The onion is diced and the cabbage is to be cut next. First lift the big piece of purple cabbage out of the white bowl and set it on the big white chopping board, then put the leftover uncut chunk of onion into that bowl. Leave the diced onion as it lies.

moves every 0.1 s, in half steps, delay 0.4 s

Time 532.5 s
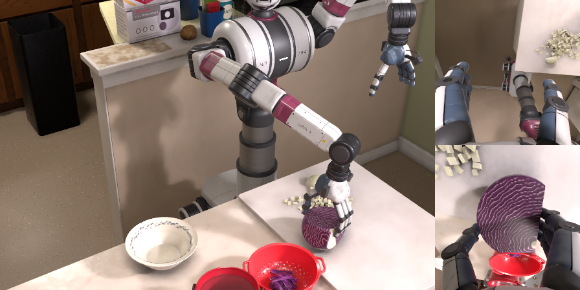C533 R573779581482598495577511437096t500444646i523558647m500558647r477557647e523696629 L637722676500600500414500448127t500576645i523426647m500426647r477426647e634639752

hold
hold
hold
R500496500
hold
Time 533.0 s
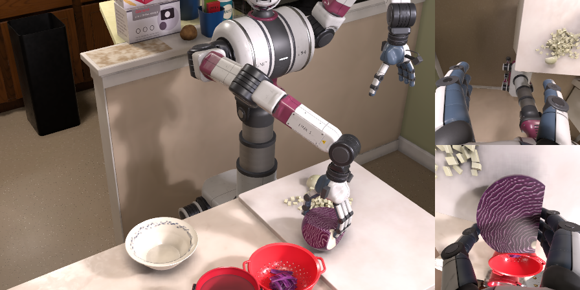C533 R573779581482598495577511437096t500444646i523558647m500558647r477557647e523696629 L637722676500600500414500448127t500576645i523426647m500426647r477426647e634639752

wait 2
Rt500519500i500490501m500491501r500491501
R500500500t500509501i500495501m500496501r500496501
Rt500499500i500501500m500501500r500501500
Rt500498500i500502500m500502500r500502500
Rt500497500i500502500m500502500r500502500
Rt500497500i500503500m500503500r500503500
Rt500491500i500508500m500508500r500509500
Rt500489499m500508500
Rt500492500i500504500m500504500r500504500
hold
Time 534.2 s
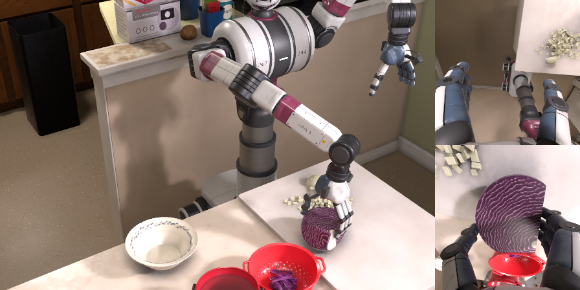C533 R573779581482598494577511437103t500440646i523561647m500561647r477560647e523696629 L637722676500600500414500448127t500576645i523426647m500426647r477426647e634639752

Rt500499500
R500492500t500501500
R500478500r500501500
R499456502t500503500i500499500r500501500
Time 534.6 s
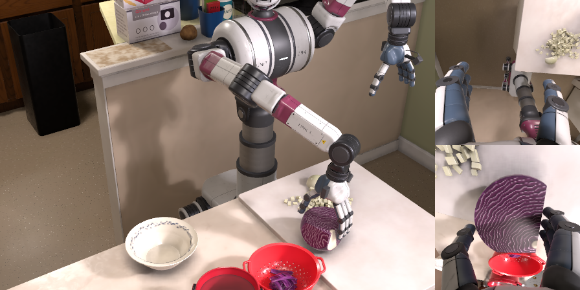C533 R573779581482598494577511437120t500430645i523568647m500568647r477568647e523696629 L637722676500600500414500448127t500576645i523426647m500426647r477426647e634639752

R501436504501500498500t500510502i500495501m500496501r500496501
R501434517501500496500t500504500i500495500m500496500r500496500
R501450536504500495500t500502499m500497499r500496499
R503472558504500495500t500500498i500497499m500498499r500498499
R507492578502500494500t500501499i500496499m500497499r500497499e465460504
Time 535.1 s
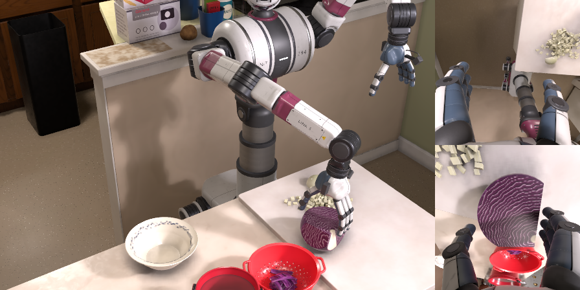C533 R573775581482598494577511437118t500431646i523568647m500567647r477568647e522693630 L637722676500600500414500448127t500576645i523426647m500426647r477426647e634639752

R508504588502500494500t500505500i500496500m500496500r500496500
R508508593504498495500t500504500i500495500m500494500r500495500
R508508593504500495500t500509500i500494500m500495500r500495500
R508510593504500495500t500503500m500494500r500494500
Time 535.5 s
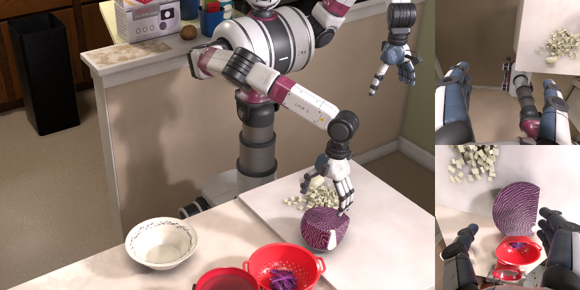C533 R573764588485599495578509437109t500436645i523562647m500563647r477563647e517683631 L637722676500600500414500448127t500576645i523426647m500426647r477426647e634639752

R508510593504500495500t500508500i500495500m500495500r500495500e493476510
R508510593504500495500t500507500i500494500m500494500r500494500e494478511
R508512588504500493500t500508500i500494500m500495500r500495500e501482511
R507518584t500507500i500494500m500494500r500494500e507484513
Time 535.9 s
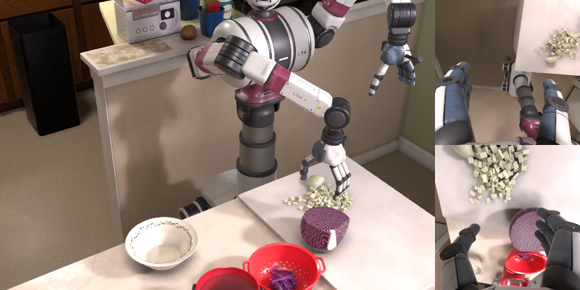C533 R575765608489599496578506438099t500441645i523557646m500558647r477558647e512675633 L637722676500600500414500448127t500576645i523426647m500426647r477426647e634639752

R504526579504500495500t500507500i500494500m500495500r500495500
R506534573504500495500t500507500i500494500m500494500r500494500
R506542567502500494500t500507500i500495500m500495500r500489500
R505550558502500494500t500507500i500495500m500495500r500495500
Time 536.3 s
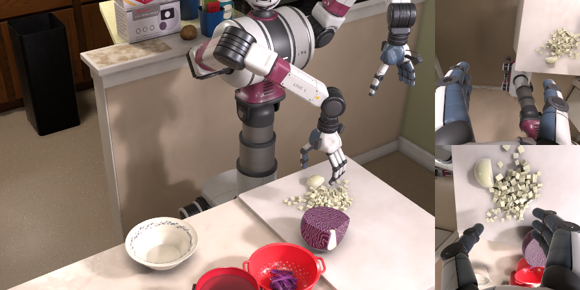C533 R577768627493600497579504438085t500448645i523550646m500551647r477552647e512670636 L637722676500600500414500448127t500576645i523426647m500426647r477426647e634639752

R503546545504500495500i500495500m500495500r500495500e521516498
R501536530t500500499i500495500m500495500r500497500
R501522515t500501499i500499500m500499500r500498500
R500510506t500508499i500496500m500496500r500495500
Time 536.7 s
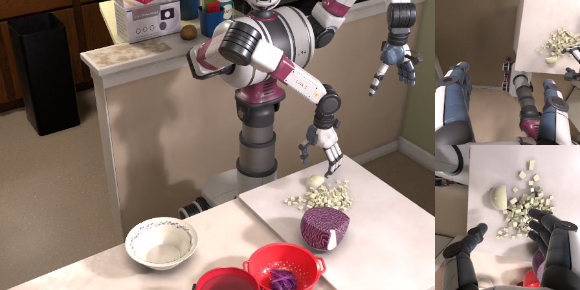C533 R578775643497600499579502438072t500455645i523544646m500545646r477545647e517668639 L637722676500600500414500448127t500576645i523426647m500426647r477426647e634639752

R499502502501500498500t500501500i500499500m500499500r500499500
Rt500508500i500495500m500495500r500496500
Rt500500501i500499500m500499500r500499500
R500510500t500502500m500499500
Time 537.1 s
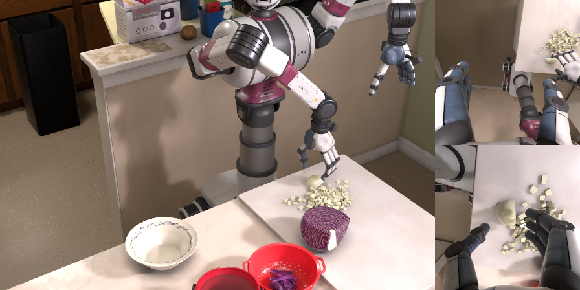C533 R579783650499600500579501438064t500458645i523539646m500540646r477540647e521671639 L637722676500600500414500448127t500576645i523426647m500426647r477426647e634639752

R501524503500502500500t500498500m500499500r500499500
R498534506500504500500t500499500
R494532506
R488526511m500499500
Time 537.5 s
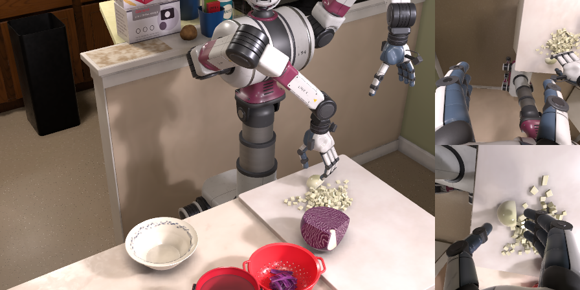C533 R578783650500600500579500438056t500464645i523536646m500537647r477537647e521671639 L637722676500600500414500448127t500576645i523426647m500426647r477426647e634639752

R486518512
R483514514
R483512514e502500501
R486514512i500499500e504502501
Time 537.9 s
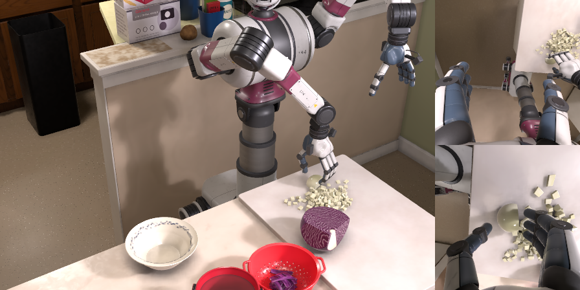C533 R578789651500600500578500437056t500463645i523536646m500537647r477536647e524673639 L637722676500600500414500448127t500576645i523426647m500426647r477426647e634639752

R488516511e508504502
R492514506e508504502
Re504502501
hold
